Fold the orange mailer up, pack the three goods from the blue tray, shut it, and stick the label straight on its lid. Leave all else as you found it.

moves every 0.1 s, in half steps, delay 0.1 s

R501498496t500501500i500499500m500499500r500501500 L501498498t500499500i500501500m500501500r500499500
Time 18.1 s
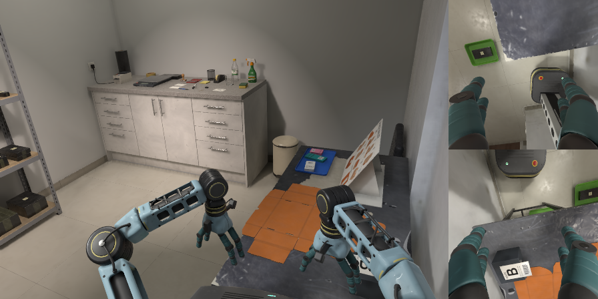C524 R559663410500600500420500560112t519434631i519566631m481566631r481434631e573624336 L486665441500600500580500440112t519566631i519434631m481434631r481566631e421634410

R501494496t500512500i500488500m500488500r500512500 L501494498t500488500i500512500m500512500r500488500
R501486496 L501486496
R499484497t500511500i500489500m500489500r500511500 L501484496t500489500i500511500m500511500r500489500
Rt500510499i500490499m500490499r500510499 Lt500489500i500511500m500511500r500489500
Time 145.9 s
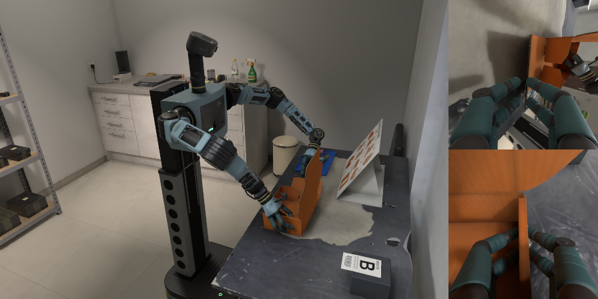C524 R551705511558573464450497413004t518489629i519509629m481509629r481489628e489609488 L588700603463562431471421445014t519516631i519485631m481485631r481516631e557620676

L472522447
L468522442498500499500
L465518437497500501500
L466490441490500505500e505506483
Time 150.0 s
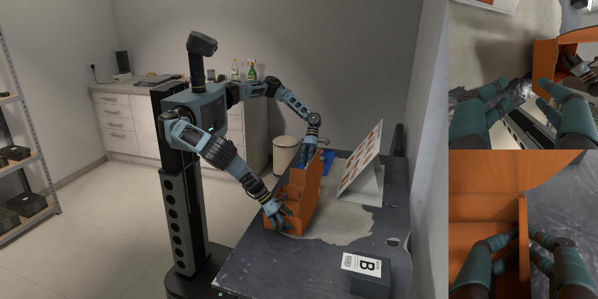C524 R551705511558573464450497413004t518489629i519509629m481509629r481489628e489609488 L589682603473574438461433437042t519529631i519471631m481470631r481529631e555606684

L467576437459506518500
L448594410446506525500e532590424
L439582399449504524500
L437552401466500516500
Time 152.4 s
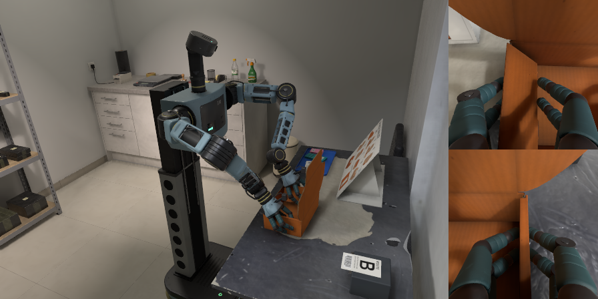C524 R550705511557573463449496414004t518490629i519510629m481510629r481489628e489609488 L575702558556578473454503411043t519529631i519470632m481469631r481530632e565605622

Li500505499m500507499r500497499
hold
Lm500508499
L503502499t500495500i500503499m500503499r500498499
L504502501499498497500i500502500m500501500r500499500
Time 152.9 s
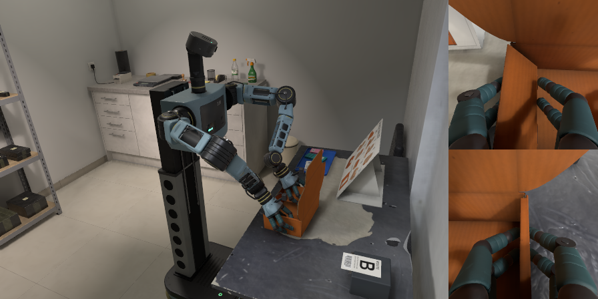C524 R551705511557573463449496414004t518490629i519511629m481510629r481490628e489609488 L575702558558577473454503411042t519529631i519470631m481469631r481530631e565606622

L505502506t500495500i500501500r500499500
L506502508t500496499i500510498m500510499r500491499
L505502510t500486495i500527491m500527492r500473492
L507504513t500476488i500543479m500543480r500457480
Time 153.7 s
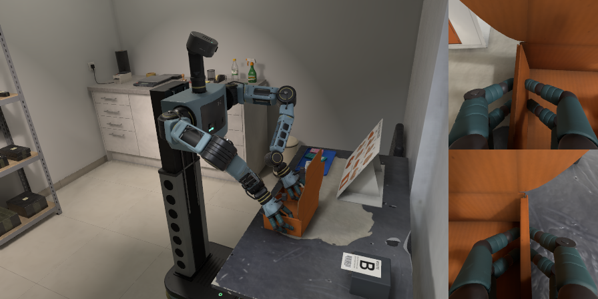C524 R551705511558573463449496414004t518490629i519510629m481510629r481490628e489609488 L577703560557578473454503411014t518513627i519482629m481481629r481514628e566605625

L501518498509500518500t500508502i500494502r500511503e502516513
L502518501509500518500t500499499i500497501r500507501e501518511
L502516501509500518500t500496499i500501500r500503501e500514506
Lt500498499i500503499m500501500
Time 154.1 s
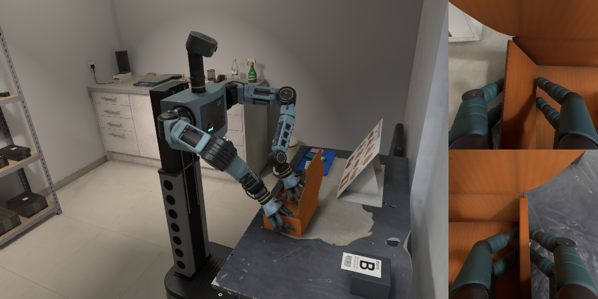C524 R551705511558573463450497414004t518490629i519510629m481510629r481490628e489609488 L576705559549584477453503412034t518525631i519474632m481475632r481528632e566608626

Lt500496499i500509498m500509498r500492498
Lt500492498i500515496m500516495r500485496
Lt500490497i500518494m500519493r500481494
Lt500493498i500515495m500516495r500485496
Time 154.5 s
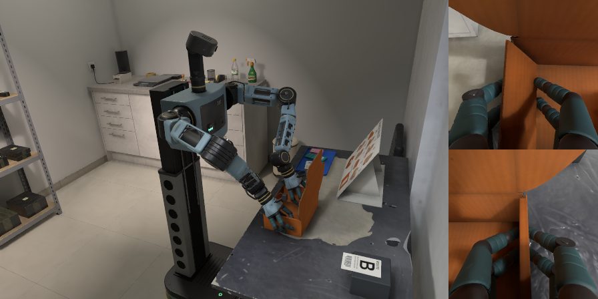C524 R551705511557573464450497414004t518490629i519510629m481510629r481490628e489609488 L576706560546586479454503411026t518520630i519477631m481477631r481524631e566608627

Lt500499500i500509497m500510497r500492498
L496502499t500494498i500519493m500520493r500483494
L496502501t500483492i500534481m500535481r500468483
L497502503t500476486i500544470m500544470r500459472
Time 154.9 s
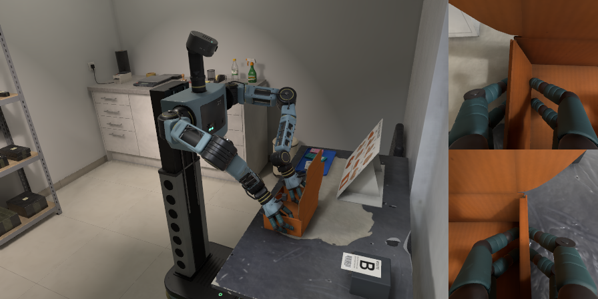C524 R551705511557573463450496414004t518490629i519510629m481510629r481490628e489609488 L577706560546586479454503411012t518512628i519483630m481483630r481514629e566608627

Lr500464475
L494498498t500483490i500536474m500537473r500470479
Li500534476m500535475
L494498498
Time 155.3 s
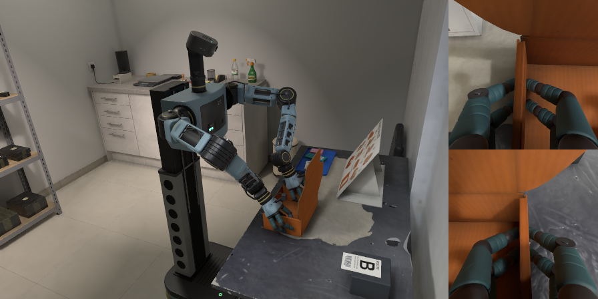C524 R550705511558573463450497414004t518490629i519510629m481510629r481490628e489609488 L577707561546586479454503411004t518509626i519489628m481488628r481509627e566608628

L496498499
L498498499
L497498501
hold
hold
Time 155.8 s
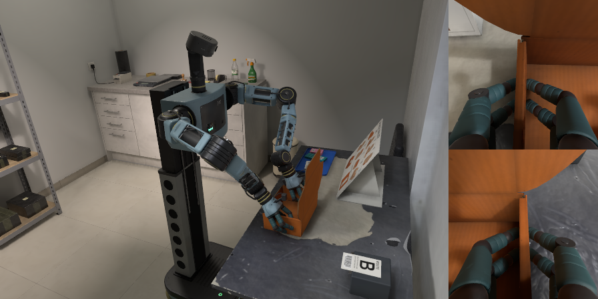C524 R550705511558573464450497414004t518490629i519510629m481510629r481490628e489609488 L577707562546587479454503411003t518509626i519489627m481489628r481509627e567608629

L498498499
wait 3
L501498498496502492500t500487493i500528482m500529481r500475484
L501496496491502489500t501489494i500525485m500525484r500479487
L501498496488504484500t501491496i500522488m500523487r500482490
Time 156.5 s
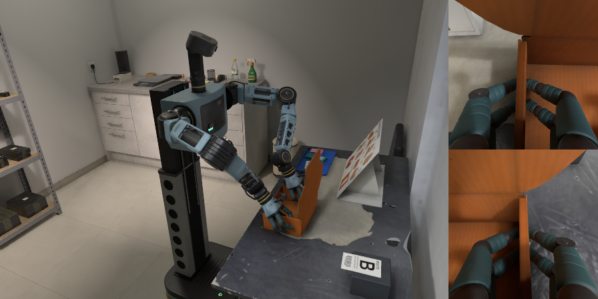C524 R550705511558573464450497414004t518490629i519510629m481510629r481490628e489609488 L577707562547585477453502412004t518509627i519489627m481489628r481509627e567609629

L501498496488502484500t500492496i500520489m500521489r500484492
L501500498489502482500t500492496i500519490m500519490r500485493
L499500497489500482500t500493497i500518491m500518491r500487494
L499502497490500480500i500517491
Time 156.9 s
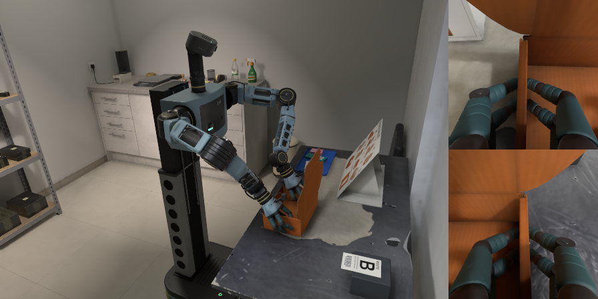C524 R550705511558572463450497414004t518490629i519510629m481510629r481490628e489609488 L578706562552581473453501412004t518510627i519489628m481489628r481509626e567611630

L499504497490500480500t500494497m500517492r500488495
L499506497488502477500i500516491r500489495
L499508497486502477500m500516492
L499510497488502477500t500495497i500517490m500517491r500487493
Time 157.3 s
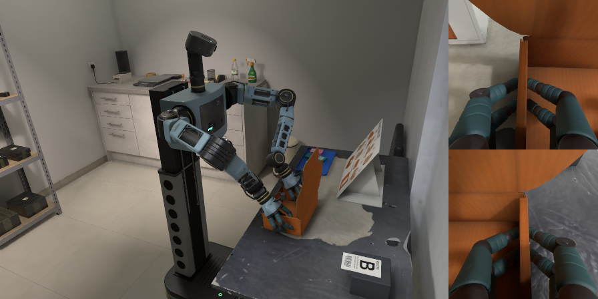C524 R550704511559572463450496414004t518490629i519510629m481510629r481490628e489609488 L578705562556577471453501412004t518510627i519489628m481489628r481509627e566612630

Rt500510495m500484491r500513494
hold
hold
hold
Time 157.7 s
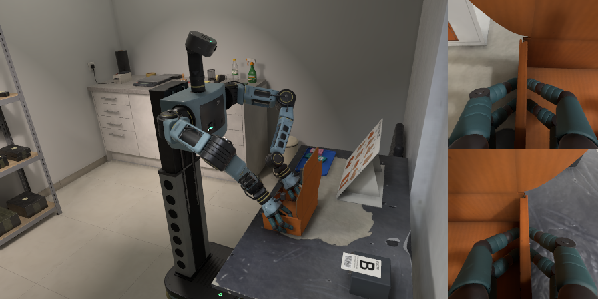C524 R550704511559572463450496414004t518490629i519510629m481510629r481490628e489609488 L577705562557576470453501412004t518510626i519489628m481488628r481509627e566612630

hold
hold
hold
L501514498t500497499i500514492m500515493r500491495
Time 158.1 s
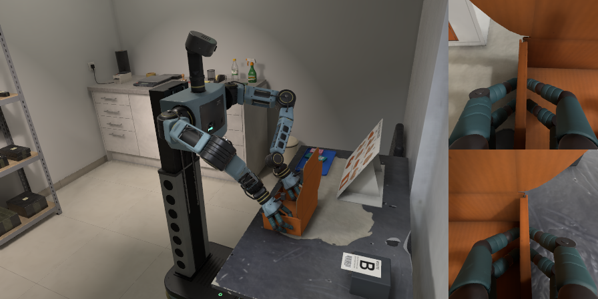C524 R550704511559572463450497414004t518490629i519510629m481510629r481490628e489609488 L577705562558576470453501412004t518510626i519489628m481488628r481509627e566612630

L501520496t500501501i500510495m500510496r500495498
L501524496t500503501i500506497m500507497r500499499
L501526496493502483500t500504502i500504498m500505499r500501500e491530482
Lt500504502i500503499m500503499r500503501e491526481
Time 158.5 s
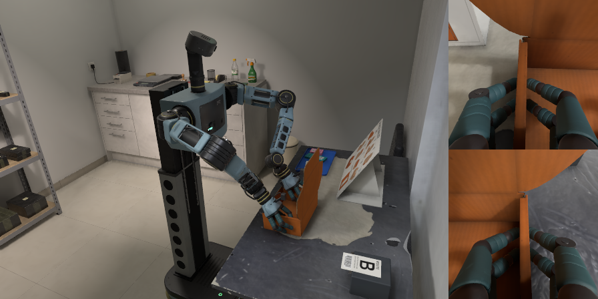C524 R550705511559572463450497414004t518490629i519510629m481510629r481490628e489609488 L578706561558576470453501412008t518511627i519487629m481487628r481509627e566613630

L503524499t500504502i500502499m500503500r500504502
Li500502499m500502499r500505502
Lt500502500i500502499m500502499r500506502
Lt500502500i500502499m500502499
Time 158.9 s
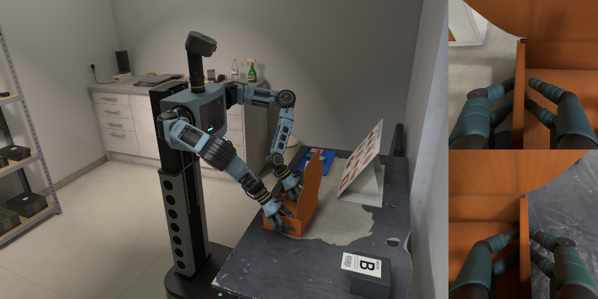C524 R550705511558573464450497414004t518490629i519510629m481510629r481490628e489609488 L578706561558576470452501412016t518516629i519484629m481484629r481511627e566612629

Li500502499
Lr500505502
Lm500503500
Li500502499r500505502
hold
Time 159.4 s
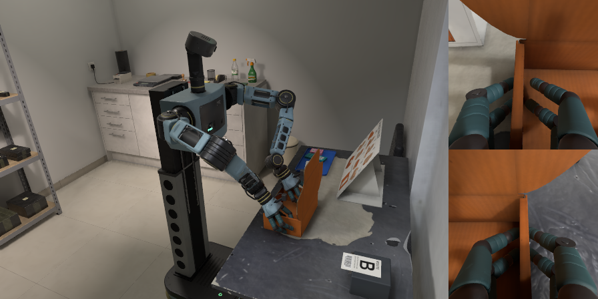C524 R550705511558573464450497414004t518490629i519510629m481510629r481490628e489609488 L577706560558576470452501412017t518517629i519484629m481484630r481511627e566612628

Lm500503499
R499502504497500497500t500505498i500491496m500491496r500507497 L501514503493500487500t500503501i500499500m500500499r500507503
R494502505501502503500t500501500i500501500m500501500r500501500 L501500503498500493500t500512502i500490502m500490502r500517504
R494500505501504504500t500498500i500502500m500502500r500498500e492506493 L501492503499502497500t500521502i500479502m500478502r500528504
R494496505t500496500i500504500m500504500r500496500e490510493 L501488503t500522501i500476501m500476501r500530503
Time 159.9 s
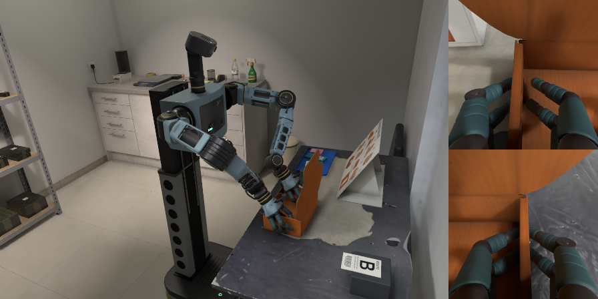C524 R550705511556575464449497414007t518489629i519512630m481512629r481489628e489609488 L577706560558576470452502412029t518524631i519479630m481479630r481517629e566612628

R492490504500502500500t500488501i500511501m500511501r500488501e485512489 L496482505497500497500r500526501
R489480507502500501500t500475501i500525501m500524501r500471501e488496490 L489472507500500500500r500512500
R482464511505498504500t500473501i500527501m500527501r500472502e484480484 L479456512502500507500r500504500
R472442516512496510500t500480501m500521501e465468470 L467434517506502514500m500498500
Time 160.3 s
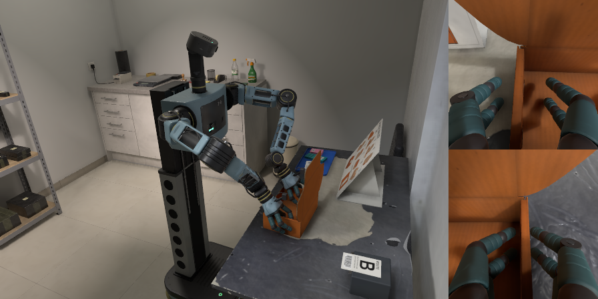C524 R549703512554576465449497414048t518467631i519532631m481531631r481467630e486609486 L576702561557577470452502412068t518543631i519458631m481458631r481544631e567609630

R462420522518496522500i500511500e452448460 L461410525512502529500r500499500
R455398524525498535500e463464472 L456388532524502545500e505406558
R447384515527496540500e437410466 L464376549522502549500e501414590
R439378494526494531500e410420459 L479376573511504537500
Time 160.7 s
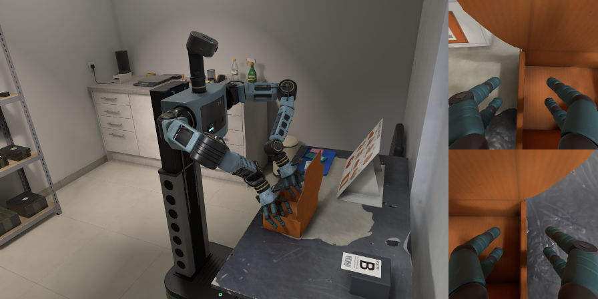C524 R542688515542587475450499413068t518458631i519542631m481542631r481458631e478600480 L570686566541589478451500413069t518543631i519458631m481457631r481543631e568595639

R432378468522492515500i500501500m500501500e371438451 L499384598498504520500
R428382450518492502500 L512392615489504509500e456480694
R424384436514490494500 L521394622486504504500e431506701
R423388430512490489500 L524398625485504502500
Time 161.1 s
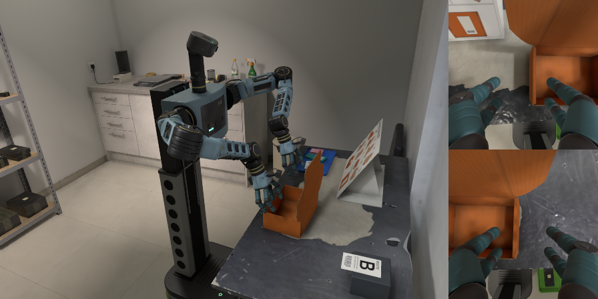C524 R532671510538592486454505411069t518457631i519542631m481542631r481457631e453591472 L570670581532591475449494414069t518543631i519458631m481457631r481543631e562590668

R436408442509492490500 L520416603487504500500
R461442465 L511448564
L506478529497500501500
hold
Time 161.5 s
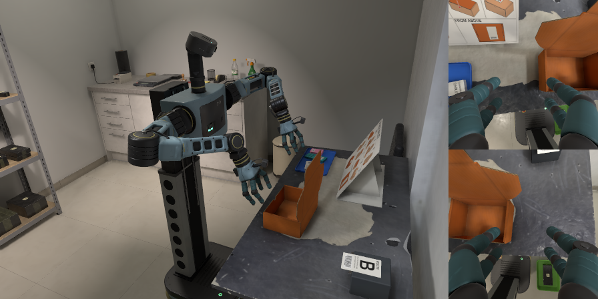C524 R522657502543590492458512410069t518457631i519543631m481543631r481457631e432594472 L573657596531589467448487416069t518543631i519458631m481457631r481543631e550594689

R501502498500500500500
R497500501
hold
hold
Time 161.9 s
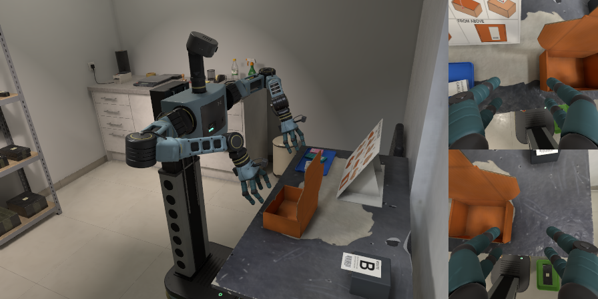C524 R523657502543590492458512410069t518457631i519543631m481543631r481457631e432595472 L574657596530590468448487415069t518543631i519458631m481457631r481543631e550594689

hold
hold
L499500502
L499500504
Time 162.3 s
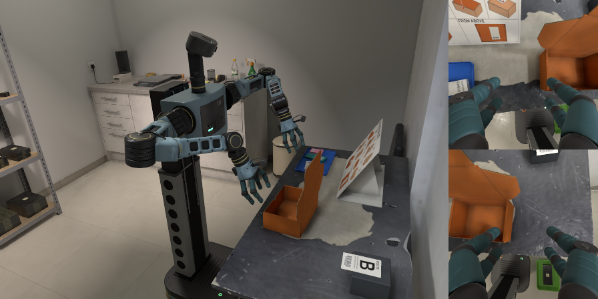C524 R523657502543590492458512410069t518457631i519543631m481543631r481457631e432595472 L574657596530590468448487415069t518543631i519458631m481457631r481543631e550594689

hold
hold
hold
hold
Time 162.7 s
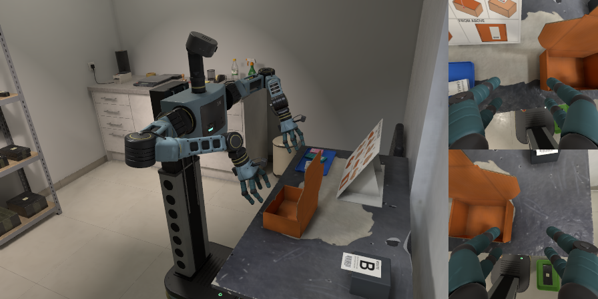C524 R523657502543590492458512410069t518457631i519543631m481543631r481457631e432595472 L574657597530590468448487415069t518543631i519458631m481457631r481543631e550594689

B500504500
B499515500
B498530500
B497544500
B496553501
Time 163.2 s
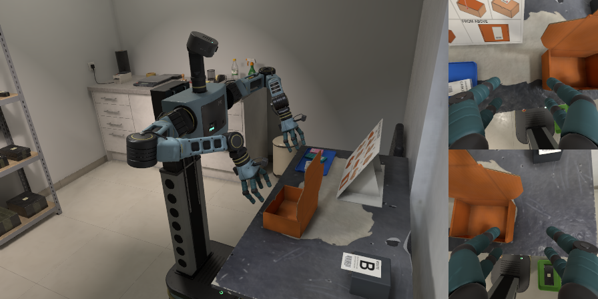C524 R525657507543590493458513410069t518457631i519543631m481543631r481457631e437594481 L576657602531590469448488415069t518543631i519458631m481457631r481543631e554595699

B496555501
B497551500
B498540500
B498526500
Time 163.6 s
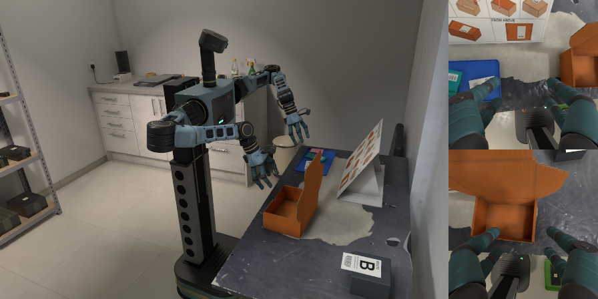C524 R535657530543590492458512410069t518457631i519543631m481543631r481457631e445595500 L587657624530590467448487415069t518543631i519458631m481457631r481543631e563594717

hold
hold
hold
hold
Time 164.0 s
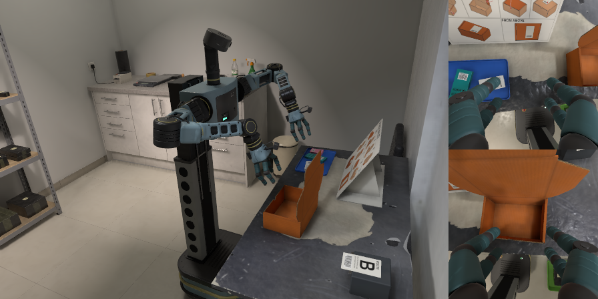C524 R537657532543590492458512410069t518457631i519543631m481543631r481457631e445595502 L588657627530590468448487415069t518543631i519458631m481457631r481543631e564594720

hold
hold
hold
hold
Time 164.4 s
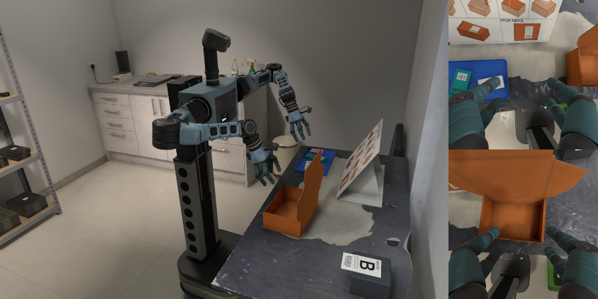C524 R537657533543590492458512410069t518457631i519543631m481543631r481457631e446595502 L588657627530590468448487415069t518543631i519458631m481457631r481543631e564594720

hold
L525516527510498509500
L552534556517496518500
L573548582525494527500
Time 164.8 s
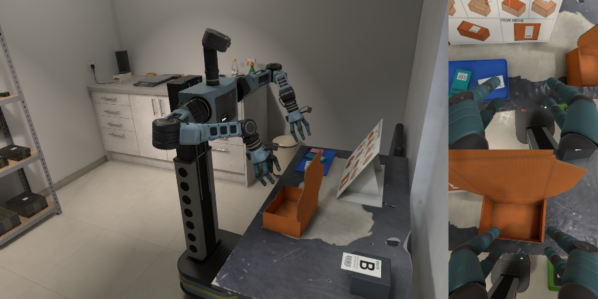C524 R537657532543590492458512410069t518457631i519543631m481543631r481457631e446595502 L591659630527592472449489414069t518543631i519458631m481457631r481543631e563595720

L579552590527494527500
L581552590529494528500
L581552588529494528500
L582554586529494528500
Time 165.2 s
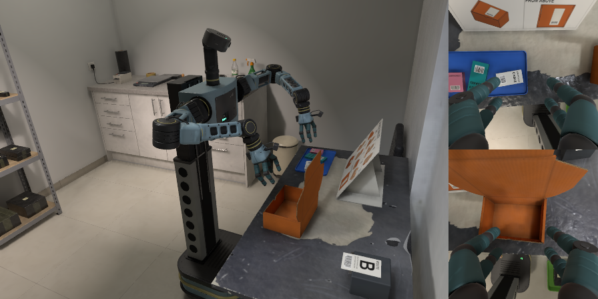C524 R537657533543590492458512410069t518457631i519543631m481543631r481457631e446595502 L604668645512598487454494412069t518543631i519458631m481457631r481543631e565596719

L577550583528494525500
L555536559519496519500
hold
hold
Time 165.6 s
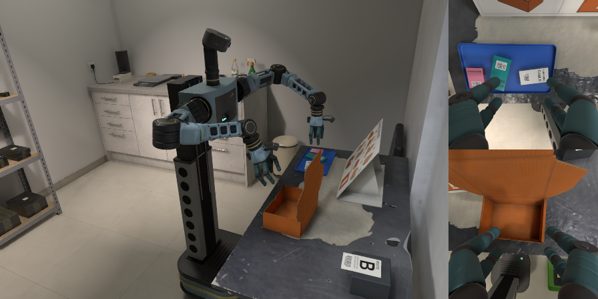C524 R537657532543590492458512410069t518457631i519543631m481543631r481457631e446595502 L614675656500600499456499410069t518543631i519458631m481457631r481543631e569596714

L499498504
L497498501
hold
L495508496501514498500t500498500i500504500m500504500r500496500
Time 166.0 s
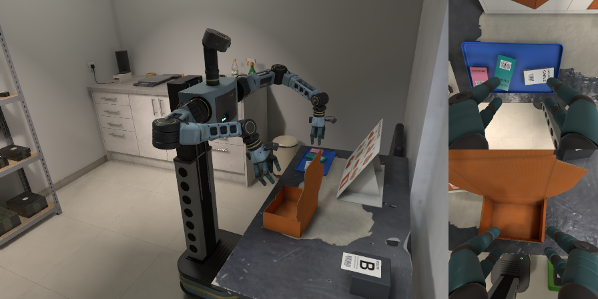C524 R537657532543590492458512410069t518457631i519543631m481543631r481457631e446595502 L614675657500600500456500410069t518543631i519458631m481457631r481543631e569596714

L488524490501540498500t500492499i500514499m500513499r500487499e506514494
L481538486500564500500t500497500i500506500m500506500r500495500e506518494
L476546482500578500500t500501500i500498500m500498500r500502500
L475548480500584500500
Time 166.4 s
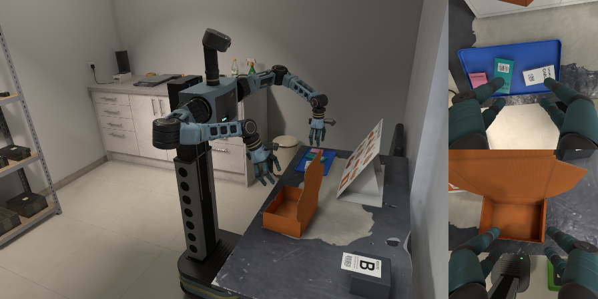C524 R537657532543590492458512410069t518457631i519543631m481543631r481457631e446595502 L613679655500600500437500422056t518538631i519466631m481465631r481536631e570598713

L475550480500586500500r500504500
L474550481500586500500
L476550482500584500500
L476548482498584499500
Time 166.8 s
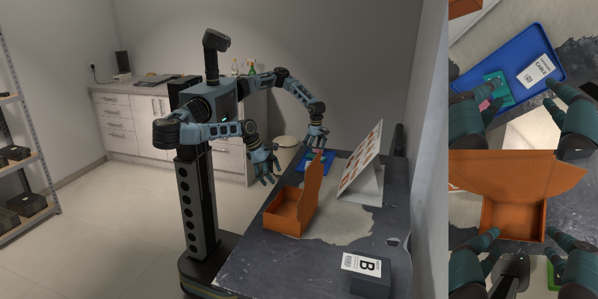C524 R537657532543590492458512410069t518457631i519543631m481543631r481457631e446595502 L609688652500600500408500461065t518541631i519460631m481460631r481541631e572601710

L477548480498584499500
L475548480498586499500
L475548480500584500500e514510475
L480548483500570500500e515514473
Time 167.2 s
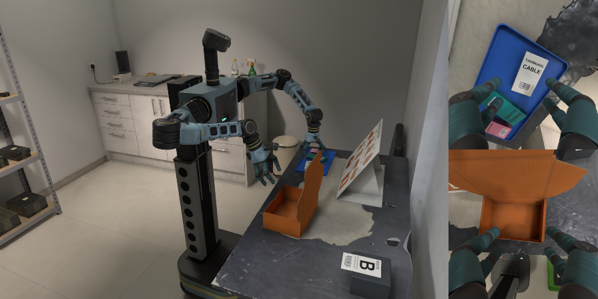C524 R537657532543590492458512410069t518457631i519543631m481543631r481457631e446595502 L605696648500600500400500508065t518541631i519460631m481459631r481541631e574603707

L486550491500544500500e508522482
L492550498e507528483
L496548501e504530487
L497542501e504524487
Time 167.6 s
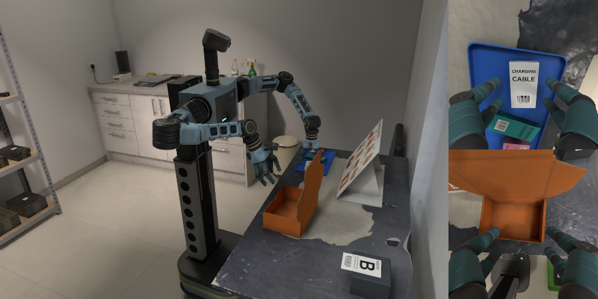C524 R537657532543590492458512410069t518457631i519543631m481543631r481457631e446595502 L604704647500600500405500533065t518541631i519460631m481459631r481541631e575607703

Le502510492
hold
hold
hold
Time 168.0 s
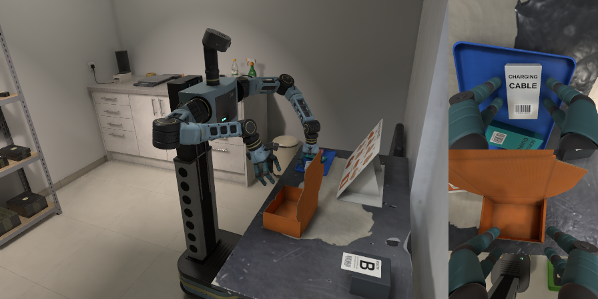C524 R537657532543590492458512410069t518457631i519543631m481543631r481457631e446595502 L603709647500600500405500533065t518541631i519460631m481459631r481541631e576609702

hold
Lt500495500i500505500m500505500r500495500
hold
Li500505500m500505500r500495500
Lt500495500i500505500m500505500r500495500
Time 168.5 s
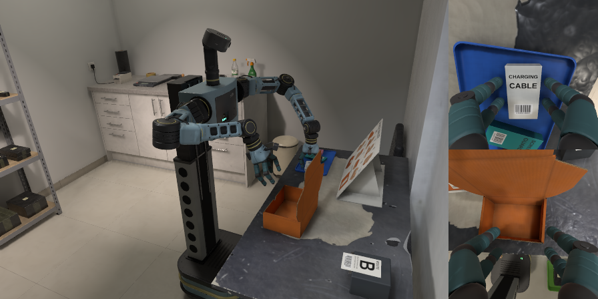C524 R537657532543590492458512410069t518457631i519543631m481543631r481457631e446595502 L603708647500600500405500533058t518537631i519463631m481463631r481537631e576608702

Lt500495500i500505500m500505500r500495500
Lt500495500i500505500m500505500r500495500
Lt500495500i500505500m500505500r500495500
Lt500495500i500505500m500505500r500495500
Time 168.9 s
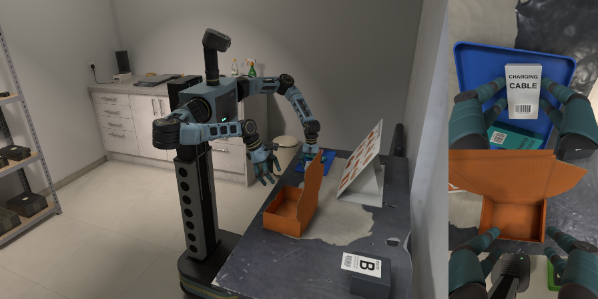C524 R537657532543590492458512410069t518457631i519543631m481543631r481457631e446595502 L603708647500600500405500532047t518531631i519468631m481468631r481532631e576608702

Lt500498500i500503500m500502500r500497500
Lt500495499i500508499m500508499r500492499
Lt500492498i500513497m500513497r500487497
Lt500491498i500515497m500515497r500486497
Lm500514497
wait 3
L499484502
L501456504
L503442509500492500500
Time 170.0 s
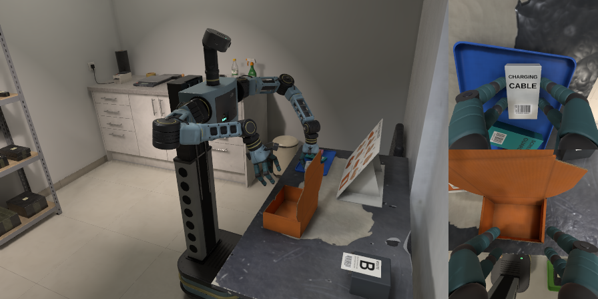C524 R537657532543590492458512410069t518457631i519543631m481543631r481457631e446595502 L604707647500600500405500533044t518530631i519469631m481469631r481530631e575608703

L507452517500478500500
L511472524500466500500
L514488529500458500500
L516496534500454500500
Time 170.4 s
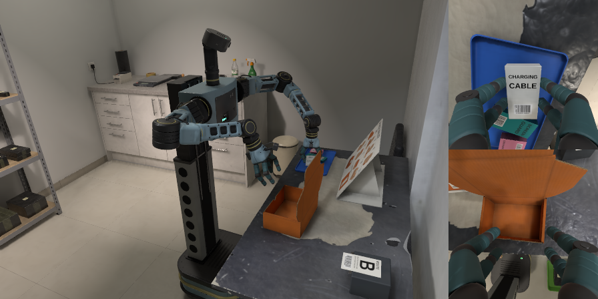C524 R537657532543590492458512410069t518457631i519543631m481543631r481457631e446595502 L605700650500600500402500521044t518530631i519469631m481469631r481530631e573606708

L516500534500454500500
L518500535500454500500
L516500534500454500500
L516500534500454500500
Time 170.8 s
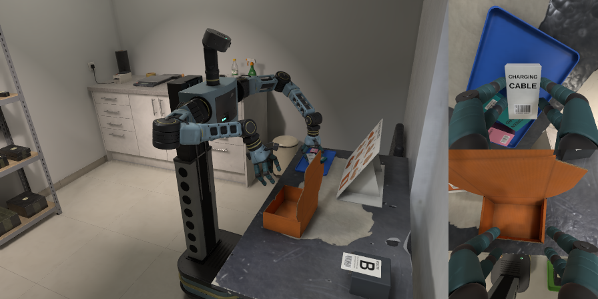C524 R537657532543590492458512410069t518457631i519543631m481543631r481457631e446595502 L608700655500600500400500495044t518530631i519469631m481469631r481530631e571606710

L516500536500454500500
L516500534500454500500
L516500536500454500500
L518500537501454498500
